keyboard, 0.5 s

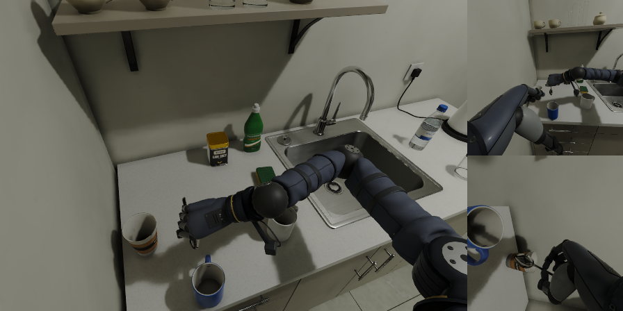R -87 542 339, -53 68 50, -77 -13 -63, 0, tips 18 36 106, 20 51 107, 7 45 65, -10 42 58, -22 42 52. L 50 393 -14, 31 77 56, 65 25 -71, 96, tips 15 12 123, 21 -106 124, 4 -106 125, -13 -107 122, -28 -104 102. Camera 731, 3 68 73, 100 -4 0

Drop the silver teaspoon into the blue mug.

R> d22 f21 s62 i8 q10 l2 thumb 0 1 0 index 0 -1 0 ring -1 1 -1
